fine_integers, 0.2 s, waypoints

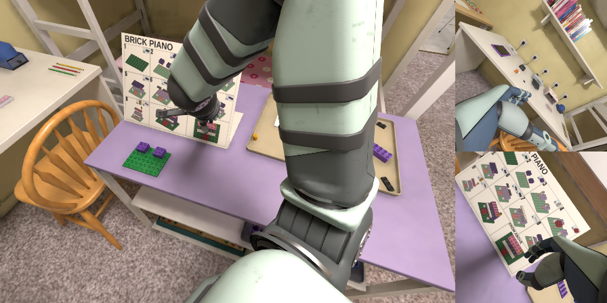R 428 -323 155, 1 0 -100, 58 -81 1, 25, tips 13 20 104, 20 58 105, 5 59 105, -8 34 55. L 501 261 257, 78 -62 9, -61 -73 31, 81, tips 13 10 103, 18 -89 104, 3 -89 105, -11 -90 102. Base. Head -47 53. Camera 103 -53 590, 40 -44 -80, -74 -68 0
42821,-32338,15482,29879,9544,175,2546,1256,2046,10419,1976,5811,10510,520,5893,10546,-808,3415,5513,50084,26105,25663,17230,-3060,16803,8060,1260,1027,10332,1775,-8898,10428,333,-8947,10526,-1057,-9014,10208,0,0,0,-8274,9277

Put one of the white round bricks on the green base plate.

36471,-38066,15104,29860,9647,154,2723,1261,1890,10429,1974,5868,10495,518,5985,10510,-808,3415,5524,50048,25963,25701,17236,-3068,16815,8060,1259,1026,10332,1776,-8897,10428,333,-8946,10526,-1057,-9014,10208,-13,-22,11,-8247,9277
